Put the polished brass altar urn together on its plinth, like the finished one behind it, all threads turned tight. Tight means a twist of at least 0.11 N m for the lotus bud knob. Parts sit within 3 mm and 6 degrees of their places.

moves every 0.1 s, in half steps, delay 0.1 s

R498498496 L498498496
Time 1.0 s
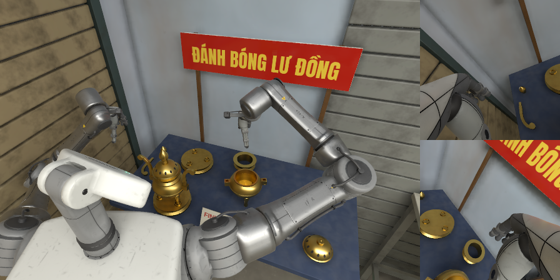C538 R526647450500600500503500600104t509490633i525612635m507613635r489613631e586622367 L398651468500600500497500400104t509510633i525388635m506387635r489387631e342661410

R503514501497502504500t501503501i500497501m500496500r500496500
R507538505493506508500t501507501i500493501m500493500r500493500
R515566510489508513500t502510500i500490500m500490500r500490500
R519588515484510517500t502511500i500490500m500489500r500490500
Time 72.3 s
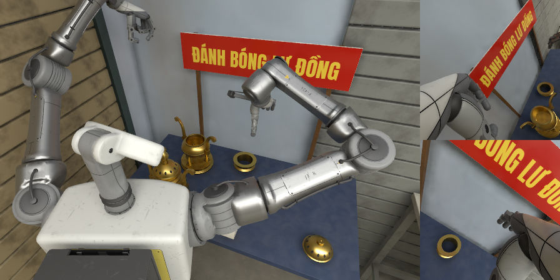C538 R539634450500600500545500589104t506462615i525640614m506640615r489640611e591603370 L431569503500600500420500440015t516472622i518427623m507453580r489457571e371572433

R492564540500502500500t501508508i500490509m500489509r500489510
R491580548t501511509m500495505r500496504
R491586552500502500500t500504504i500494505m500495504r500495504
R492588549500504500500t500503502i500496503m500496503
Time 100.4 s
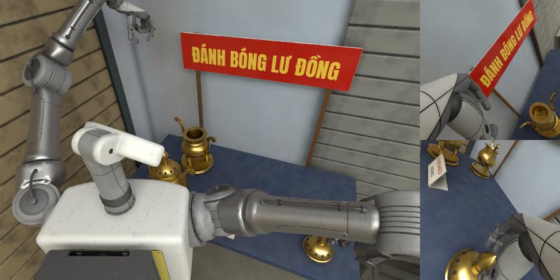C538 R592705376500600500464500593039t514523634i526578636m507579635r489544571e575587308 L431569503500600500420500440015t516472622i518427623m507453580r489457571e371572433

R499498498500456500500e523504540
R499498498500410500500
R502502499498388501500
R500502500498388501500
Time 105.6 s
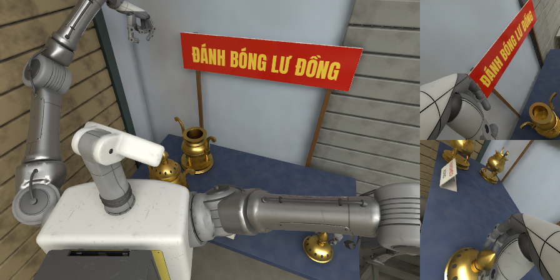C538 R593705376500600500453500588041t514521634i526579636m507578635r489544566e577587312 L431569503500600500420500440015t516472622i518427623m507453580r489457571e371572433

R498498501500456500500
R498498501500416500500r500500503
R500500500500396500500
R499500498498392501500e538530568
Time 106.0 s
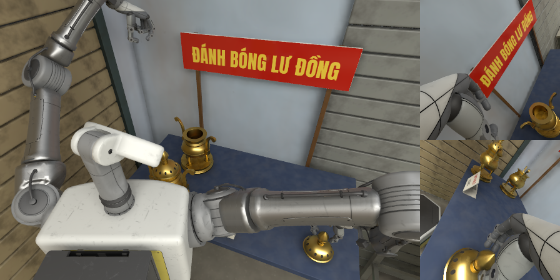C538 R593705376501600501416500554040t514522634i526579636m507578635r489543571e582588323 L431569503500600500420500440015t516472622i518427623m507453580r489457571e371572433

R498500496498392501500
R497498499498392501500i500499500
R497498499497392499500
R499498498497392499500
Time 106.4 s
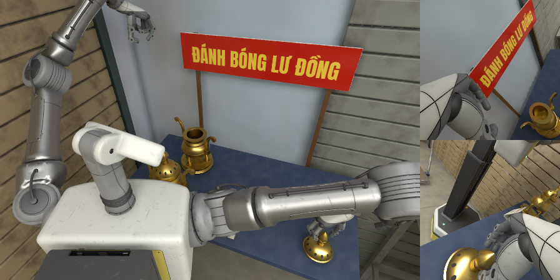C538 R593706376500600501402500479040t514522634i526578636m507578635r489543571e588594334 L431569503500600500420500440015t516472622i518427623m507453580r489457571e371572433

R499498498497392499500
R497498499497390499500
R497498499499390498500
R497498499500392500500
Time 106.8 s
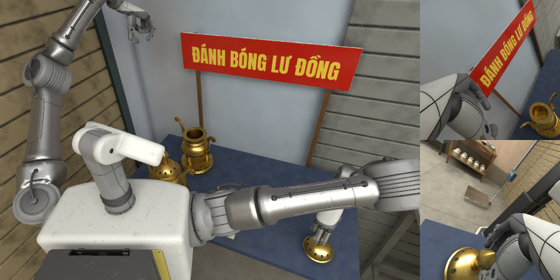C538 R593706376500600501446501416040t514522634i526578636m507578635r489543571e590597340 L431569503500600500420500440015t516472622i518427623m507453580r489457571e371572433

R497496499497392499500
R497496499499392498500e503510505
R497498499499392498500
R497498499499392498500
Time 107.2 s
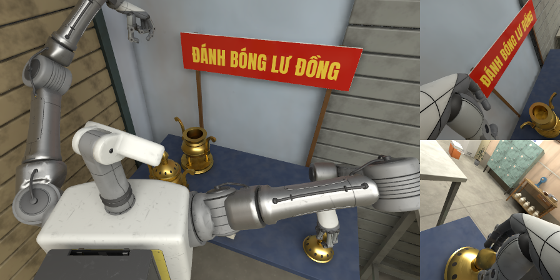C538 R593706376499600501521501402040t514522634i526578636m507578635r489543571e590598340 L431569503500600500420500440015t516472622i518427623m507453580r489457571e371572433

R496498497499390498500
R496496497499392498500t500503500i500497500m500498500
R496496497502392499500t501506500i500494500m500495500
R496498497500398500500i500494500m500495500e478470457
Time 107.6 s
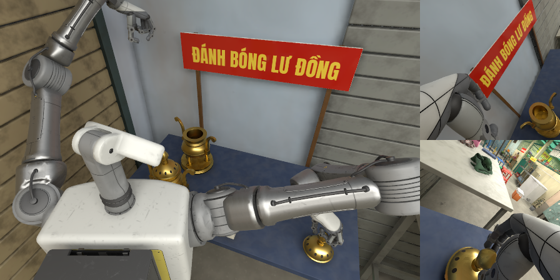C538 R593706376500600500584500446035t514525634i526576636m507576635r489543571e587592334 L431569503500600500420500440015t516472622i518427623m507453580r489457571e371572433

R496496497499434498500t501505500i500494500m500495500
Rt501505500i500499500m500501500
R498502501502496499500t500504499i499496499m500498499
R498504501503506501500t501510497i499493498m500496498r500500498
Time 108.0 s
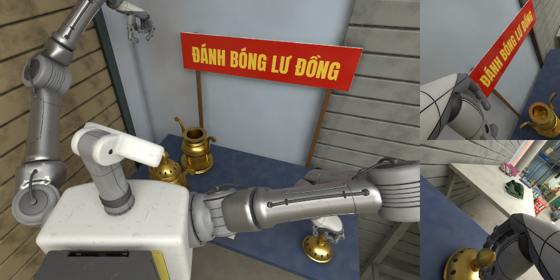C538 R593706376500600500596500472030t515528635i526574636m507574635r489543571e585590330 L431569503500600500420500440015t516472622i518427623m507453580r489457571e371572433

R497504499500544500500t501515495i499490497m499492497r500500497
R497502499500584500500t501516496r500500497
R498502501500604500500t501515496r500500497
R500502500500610500500t501515497m500494499r500500497
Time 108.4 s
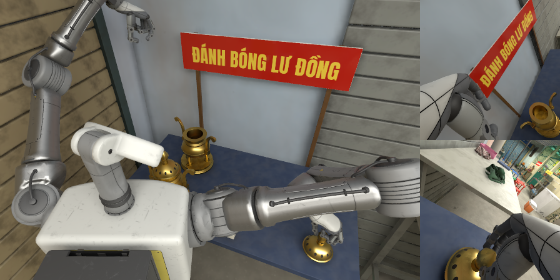C538 R593706376500600500572500430028t515529634i526573635m506572634r489543567e589595337 L431569503500600500420500440015t516472622i518427623m507453580r489457571e371572433

R499500498500610500500t501515496r500500497
R499500498501610502500t501515496r500501497
R499502498501610502500t501515496r500501497
R499502498500610500500t501515496r500501497
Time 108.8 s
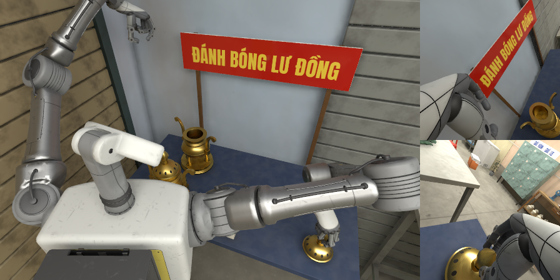C538 R593706376500600500501500400028t515529634i526573635m507572635r489544563e591598341 L431569503500600500420500440015t516472622i518427623m507453580r489457571e371572433

R499500498500610500500t501515496
R499500498501610502500t501515496r500501498e501504488
R501502497501610502500t501516496
R501500497502610499500t501516496m500495498r500502499
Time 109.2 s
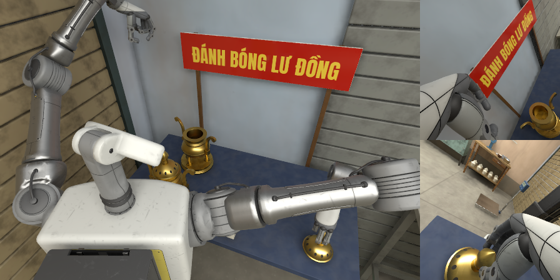C538 R593706376500600499429499430028t515529634i526573635m507572635r489545561e590598339 L431569503500600500420500440015t516472622i518427623m507453580r489457571e371572433

R500500496502608499500t501515496
R498502496502608499500t501515496
R498500496500610500500t501516496
R500500496503610501500t501516496e479478452
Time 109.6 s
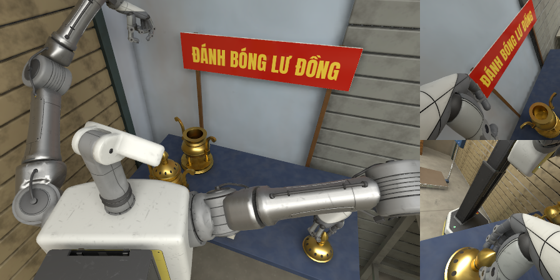C538 R593706376500600499400500500028t515528634i526572635m507572634r489547560e587593332 L431569503500600500420500440015t516472622i518427623m507453580r489457571e371572433

R500500496503610501500t501516496
R498500496502610499500t500512497i499494499m500497499
R498500496502610499500t500504500i499498500m500499500e464478431
R498500496502602499500t500499500i500501500m500501500
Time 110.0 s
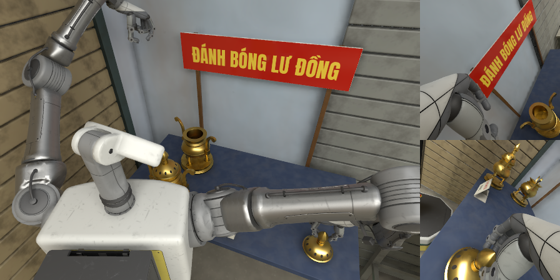C538 R593706376500600500430500571028t515528634i526573635m507572635r489547560e581588320 L431569503500600500420500440015t516472622i518427623m507453580r489457571e371572433

R497498495500568500500
R497496495i500501500m500501500
R499496498t500499500i500501500m500501500
Rt500497500i500503500m500503500
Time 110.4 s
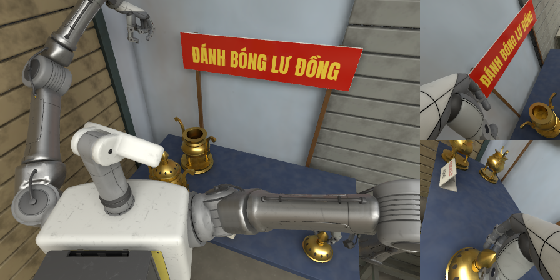C538 R593706376500600499453500588032t515526634i526574635m507574635r489547560e577586313 L431569503500600500420500440015t516472622i518427623m507453580r489457571e372572433

R499496498502500499500t499496500i500504500m500504500
Rt500497500m500503500
R498496496500494500500t500499500r500498505
R499498498500456500500m500501500r500497507
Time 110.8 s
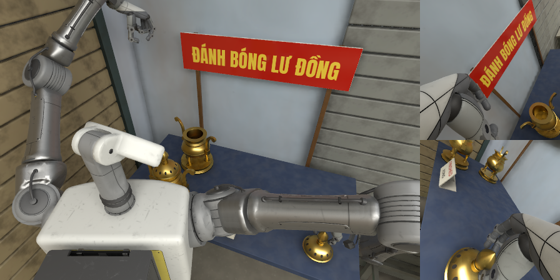C538 R593705375500600500452500588039t514523634i526578636m507578635r489546561e577586313 L431569503500600500420500440015t516472622i518427623m507453580r489457571e371572433

R498498501500416500500i499501500r500497507
R498500501500396500500r500499506e541524569
R498500501500392500500
R499500498498392501500r500500503
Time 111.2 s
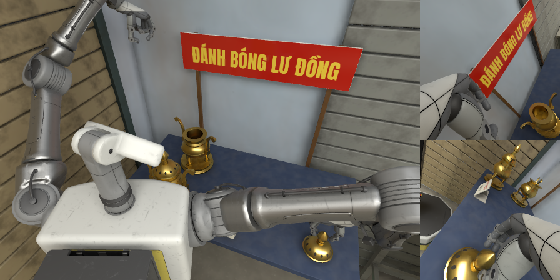C538 R593706376501600501408500538039t514523634i525579636m507578635r489544570e584590326 L432569503500600500420500440015t516472622i518427623m507453580r489457571e371572433

R496498497498392501500
R496498497497392499500
R497498499497390499500
R499498498497390499500
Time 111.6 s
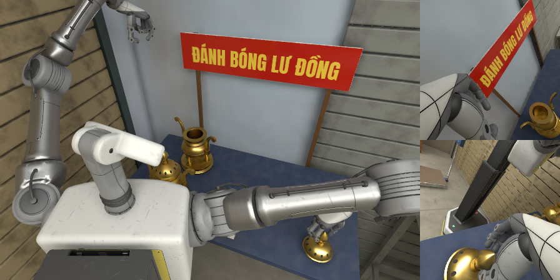C538 R593706376500600501408501461040t514523634i525579636m507578635r489543571e589595336 L431569503500600500420500440015t516472622i518427623m507453580r489457571e371572433

R499498498497392499500
R497498499497392499500
R496498500497392499500
R496498500498392501500e506514511
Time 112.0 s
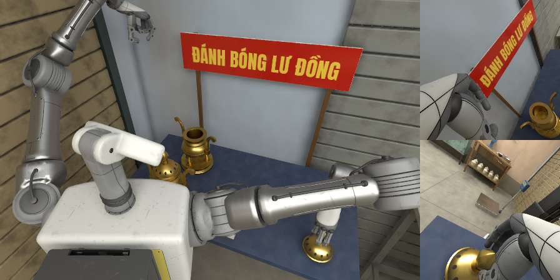C538 R593706376500600500462500408040t514523634i525579636m507578635r489543571e590597341 L431569503500600500420500440015t516472622i518427623m507453580r489457571e371572433

R497498499500390500500
R497496499499390498500
R496496497499392498500
R496498497499392498500
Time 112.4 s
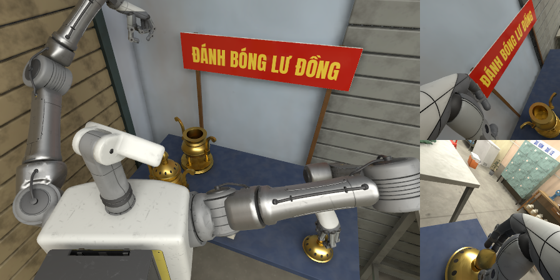C538 R593705376499600500539500408040t514523634i525579636m507578635r489543571e590596339 L431569503500600500420500440015t516472622i518427623m507453580r489457571e371572433

R496498497499392498500t500502500i500498500m500499500
R496496497501392497500t501505500i500495500m500496500e482474462
R496496497500398500500i500495500
R496496497500434500500t501504500i500495500m500496500
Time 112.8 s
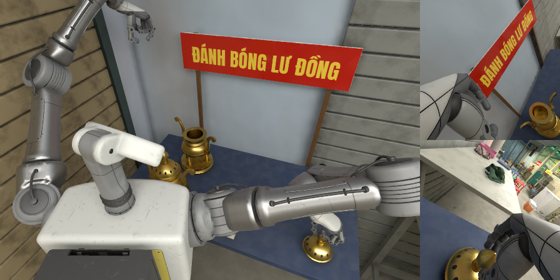C538 R593705376500600500592500461032t515527634i525575636m507575635r489543571e586591332 L431569503500600500420500440015t516472622i518427623m507453580r489457571e371572433

R496498497t501504500i500494500m500496500
R497502499i500499499m500496500
R497504499500508500500t499500500i500498499m500501500
R497504499500544500500t500506499i500495499m500498500r500500499
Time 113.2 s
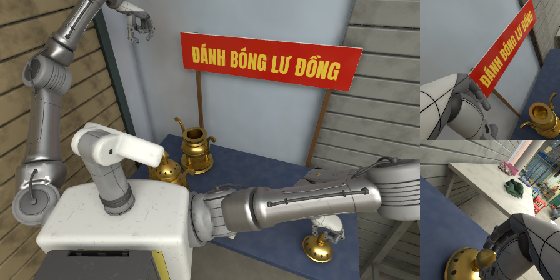C538 R593706376500600500595500469030t515528634i526574635m507573635r489543571e585590331 L431569503500600500420500440015t516472622i518427623m507453580r489457571e372572433

R497502499502584499500t501512497i499492499m500495498r500500497
R497502499500604500500t501516495i499491498m500493497
R498502501500608500500t501515496r500500497
R498500501500610500500t501516496i498490498m500493498r500500497
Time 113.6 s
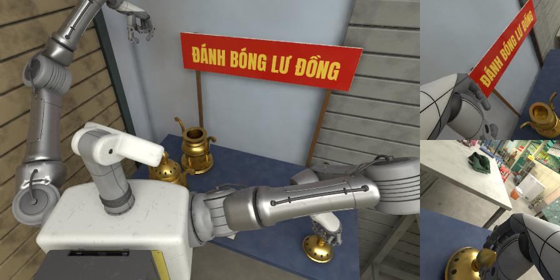C538 R592706376500600500555500417027t515529634i526573635m507572634r489543568e589596339 L431569503500600500420500440015t516472622i518427623m507453580r489457571e372573433

R499500498501610502500t501516496r500500497
R499500498501608502500t501516496r500500497
R499502498501608502500t501516496m500494498r500501497
R499502498500610500500t501516496r500501497
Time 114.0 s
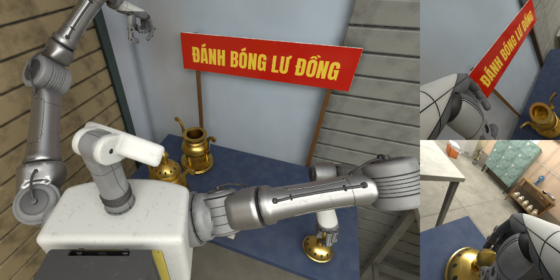C538 R593706376500600500480500402027t515528634i526572636m507572635r489544564e591598341 L431569503500600500420500440015t516472622i518427623m507453580r489457571e371572433

R499500498500610500500t501516496i499491498r500501497e501504488
R499502498503610501500t501516496
R499502498503610501500t501516496r500501498
R501500497502610499500t501516496
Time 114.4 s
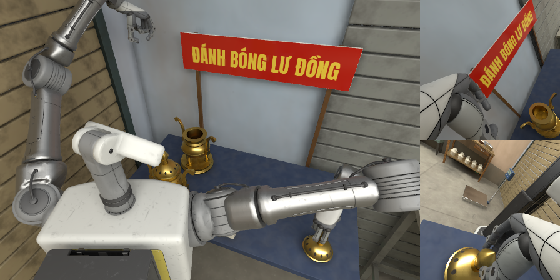C538 R593706376500600500416500446027t515528634i526572636m507572635r489545561e590597337 L431569503500600500420500440015t516472622i518427623m507453580r489457571e371572433

R499500498502610499500t502516496r500502499
R498502496503610501500t502517496
R500500496503610501500t502516496e479476452
R500500496502610499500t502517496
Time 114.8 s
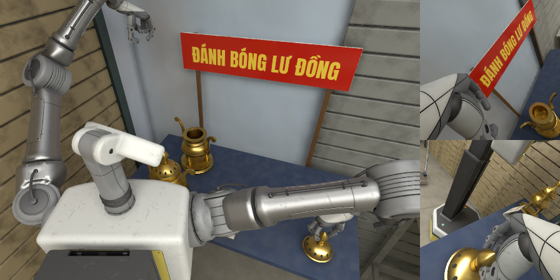C538 R593706376500600499402500521027t515528634i526572636m507572635r489547560e586591329 L431569503500600500420500440015t516472622i518427623m507453580r489457571e371572433

R498500496502610499500t501512497i499494498m500496499
R498500496502610499500t500504499i499498499m500499499
R497500495502602499500t500499500i500501500m500501500e463488425
R497498495500566500500
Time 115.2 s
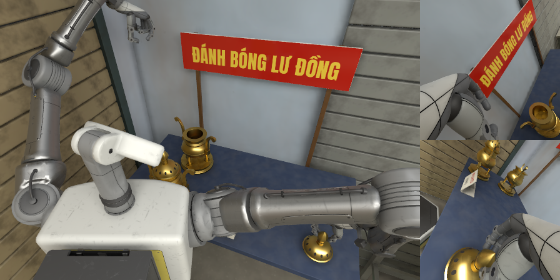C538 R593706376500600499444500583029t515527634i526573635m507573634r489547560e579586316 L431569503500600500420500440015t516472622i518427623m507453580r489457571e371572433

R498496496t500499500i500501500m500501500
R499496498502506499500i500501500
Rt500497500i500503500m500502500
Rt499496500i500507500m500505500r500499503
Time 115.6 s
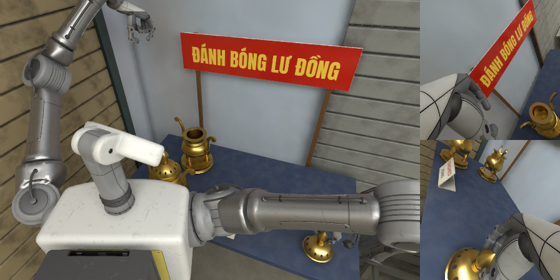C538 R593706376500600500455500589032t514526634i527574636m507574635r489547560e577586313 L432569503500600500420500440015t516472622i518427623m507453580r489457571e371572433

Ri499505500r500497506
Rt500499500r500497507
R497498499500492500500i499500500r500498507
R497498499500456500500i500499500
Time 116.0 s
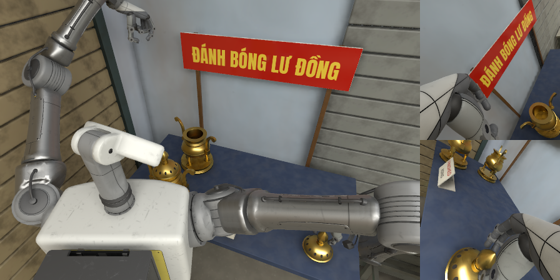C538 R593706376500600500453500588040t514523634i526579636m507579635r489543568e577586313 L431569503500600500420500440015t516472622i518427623m507453580r489457571e371572433

R500498500500416500500r500500503
R500500500500396500500r500500502
R500500500498392501500e538534564
R497498499498392501500
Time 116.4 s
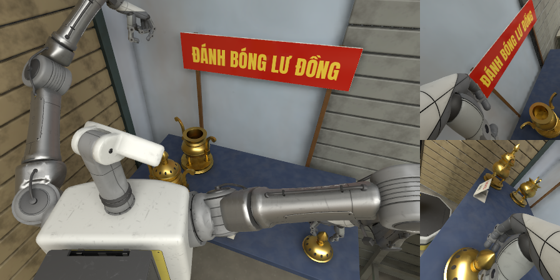C538 R593706376500600501408500539039t514523634i526579636m507579635r489543571e584589326 L432569503500600500420500440015t516472622i518427623m507453580r489457571e371572433

R496498497497392499500
R496498497497390499500
R499498498498392501500
R500498500498392501500
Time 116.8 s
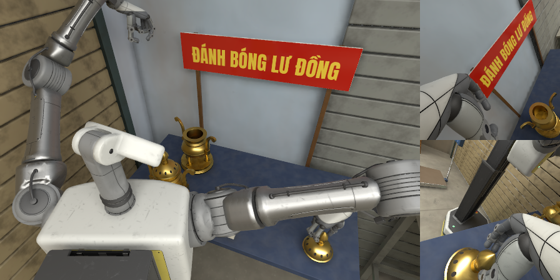C538 R593705376500600501407500463039t514523634i526579636m507579635r489543571e589595336 L431569503500600500420500440015t516472622i518427623m507453580r489457571e371572433

R498500501499390498500
R497498499499390498500
R497498499497392499500
R497498499497392499500
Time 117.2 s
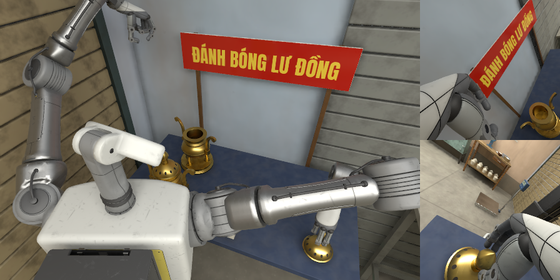C538 R593706376499600501461500408039t514523634i526578636m507579635r489543571e590597341 L431569503500600500420500440015t516472622i518427623m507453580r489457571e371572433

R497498499499392498500
R497498499499392498500
R497496499499392498500e497496490
R497496499499390498500
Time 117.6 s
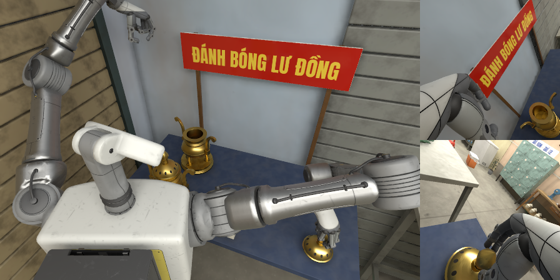C538 R593706376500600500538500407039t514523634i526578636m507579635r489543571e590596340 L431569503500600500420500440015t516472622i518427623m507453580r489457571e371572433

R497498499502390499500t500502500i500497500m500499501
R496498497500392500500t501505500i500494500m500496501
R496496497499400498500e480470461
R496496497501436497500t501504500i500494500m500494500
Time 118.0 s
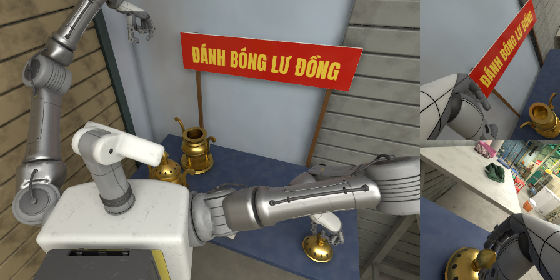C538 R593706376500600499592500460032t515527634i526574636m507576636r489543571e586591333 L431569503500600500420500440015t516472622i518427623m507453580r489457571e371572433

R496498497502474499500t500501500i500499499m500494499
R497502499t500499500m500494499
R496504500500508500500t500502499i499496499m500498499
R497502499500544500500t501509498i499493499m500497499r500500498
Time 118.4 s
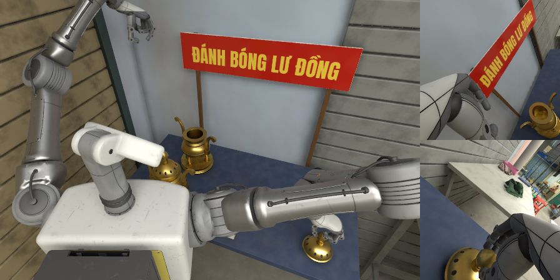C538 R593706376500600500595500469030t515526634i526573635m507573635r489543571e586590332 L431569503500600500420500440015t516472622i518427623m507453580r489457571e372572433

R497502499500584500500t501516497i499491499m500494498r500500497
R498502501500604500500t501517496i499491498m500493498r500500497
R498500501500610500500t501516496r500500497
R500502500501610502500t501516496r500500497
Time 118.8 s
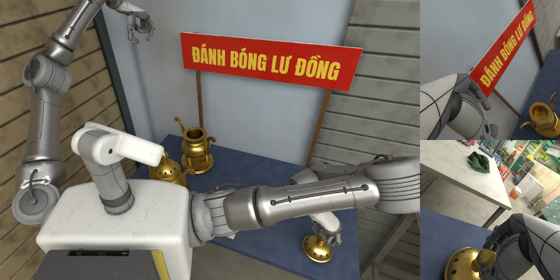C538 R592706376500600500554500416028t515528634i526572636m507572635r489543568e590596339 L431569503500600500420500440015t516472622i518427623m507453580r489457571e371572433

R500502500501610502500t501516496r500500497
R500500500500610500500t501515496r500501497
R500502500500610500500t501516496r500501497
R500502500500608500500t501516496r500501497
